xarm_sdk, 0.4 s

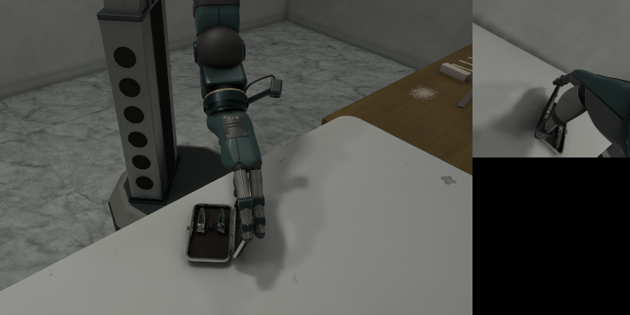R 268 -706 48, 12 -23 -97, 18 -95 25, 96, tips 8 -5 124, 22 114 121, 5 122 117. Camera 275 -1113 451, -5 79 -61, 100 8 3
arm.set_servo_cartesian([268.2, -706.2, 47.8, 165.3, -3.9, 12.0])
arm.set_gripper_position(850)
arm.move_thumb(7.5, -5.4, 124.1)
arm.move_index(22.2, 114.1, 120.6)
arm.move_middle(5.2, 122.1, 116.8)

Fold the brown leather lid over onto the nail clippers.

arm.set_servo_cartesian([267.8, -707.6, 45.9, 166.9, -4.1, 11.4])
arm.set_gripper_position(828)
arm.move_thumb(7.3, -1.9, 125.3)
arm.move_index(22.1, 114.0, 120.7)
arm.move_middle(5.1, 119.0, 117.8)
